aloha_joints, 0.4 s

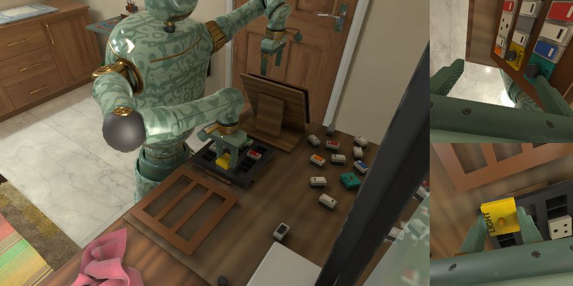R joints 115 37 -102 119 -115 98 -34, 446 -132 124, 0 -1 -100, -100 10 -1, 45. L joints 156 69 -119 134 154 -114 99, 363 286 250, 0 0 -100, 0 -100 0, 110. Torso joints 213. Base. Camera 814 -682 740, -46 62 -64, 80 60 -1
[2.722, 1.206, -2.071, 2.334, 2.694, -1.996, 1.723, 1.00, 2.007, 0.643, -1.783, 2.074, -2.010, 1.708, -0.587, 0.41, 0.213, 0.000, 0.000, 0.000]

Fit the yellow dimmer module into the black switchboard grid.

[2.722, 1.205, -2.070, 2.334, 2.693, -1.995, 1.723, 1.00, 1.922, 0.500, -1.779, 2.147, -2.079, 1.661, -0.425, 0.32, 0.213, 0.000, 0.000, 0.000]
